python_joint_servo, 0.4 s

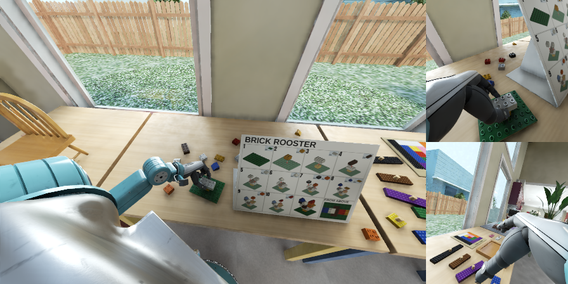R joints 32 3 15 117 -11 -65 36, 615 -383 274, 70 2 -71, 52 -69 50, 96, tips 15 -12 123, 21 106 124, 4 106 125. L joints -20 26 7 132 36 -55 34, 373 238 49, 10 -52 -85, -98 -21 1, 19, tips 16 -23 124, 15 -68 126, 7 -45 63. Torso joints 251. Base. Head 36 46. Camera 156 47 584, 56 41 -72, 59 -81 0
right.servo_j([0.567, 0.059, 0.254, 2.043, -0.197, -1.139, 0.629])
right.gripper.move(0.096)
right.move_thumb(0.015, -0.012, 0.123)
right.move_index(0.021, 0.106, 0.124)
right.move_middle(0.004, 0.106, 0.125)
left.servo_j([-0.343, 0.459, 0.123, 2.306, 0.627, -0.961, 0.588])
left.gripper.move(0.019)
left.move_thumb(0.016, -0.023, 0.124)
left.move_index(0.015, -0.068, 0.126)
left.move_middle(0.007, -0.045, 0.063)
torso.move(0.251)
base.move(0.000, 0.000, 0.000)
head.move(0.629, 0.805)

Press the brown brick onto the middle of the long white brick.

right.servo_j([0.566, 0.060, 0.254, 2.042, -0.197, -1.139, 0.630])
left.servo_j([-0.338, 0.469, 0.140, 2.348, 0.633, -1.004, 0.616])
left.gripper.move(0.027)
left.move_thumb(0.015, -0.018, 0.124)
left.move_index(0.015, -0.075, 0.126)
left.move_middle(0.006, -0.044, 0.070)
